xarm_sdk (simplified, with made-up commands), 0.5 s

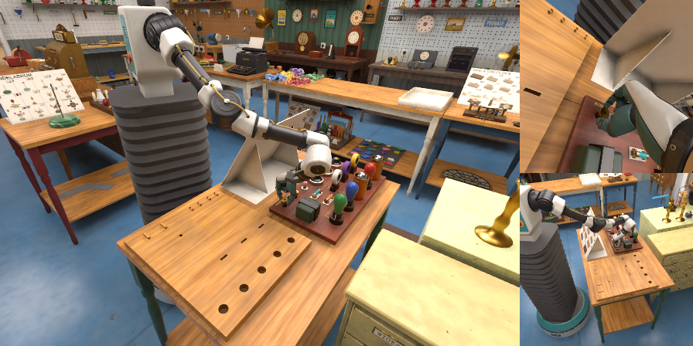R 250 -569 30, 0 0 -100, -20 98 0, 13, tips 17 28 124, 15 68 126, 7 45 70, -10 42 62, -21 41 56. Base. Camera -213 -1184 597, 43 74 -51, 87 -49 1
arm.set_servo_cartesian([250.2, -568.8, 30.4, 180.0, -0.1, -168.3])
arm.set_gripper_position(117)
arm.move_thumb(17.3, 28.3, 124.1)
arm.move_index(14.6, 67.7, 125.9)
arm.move_middle(6.8, 45.4, 69.5)
arm.move_ring(-9.7, 42.3, 61.6)
arm.move_little(-21.1, 40.7, 56.1)
base.move(0.0, 0.0, 0.0)

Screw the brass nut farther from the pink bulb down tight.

arm.set_servo_cartesian([250.2, -568.9, 30.6, 180.0, 0.0, -168.3])
arm.set_gripper_position(17)
arm.move_thumb(1.5, 36.9, 124.4)
arm.move_index(29.6, 59.7, 125.6)
arm.move_middle(6.7, 45.3, 69.6)
arm.move_ring(-9.8, 42.2, 61.7)
arm.move_little(-20.7, 40.7, 56.2)
